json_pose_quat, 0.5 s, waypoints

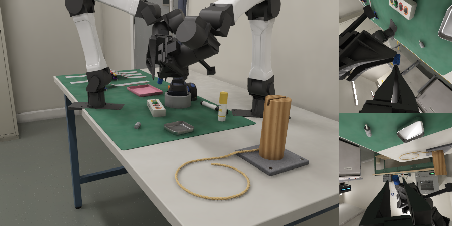R 224 -41 157, 87 14 -48, -21 97 -10, 34. L 259 -27 169, -33 -84 -43, 70 8 -71, 2. Camera 1181 83 372, -94 -9 -32, -10 99 2
{"right": {"position": [0.224, -0.041, 0.157], "rotation": [0.511, -0.117, 0.851, 0.009], "gripper": 0.034}, "left": {"position": [0.259, -0.027, 0.169], "rotation": [0.076, 0.423, 0.732, -0.528], "gripper": 0.002}}

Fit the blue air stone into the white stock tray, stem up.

{"right": {"position": [0.194, -0.140, 0.208], "rotation": [0.498, -0.121, 0.858, 0.030]}, "left": {"position": [0.243, -0.034, 0.159], "rotation": [0.088, 0.475, 0.724, -0.492], "gripper": 0.000}}
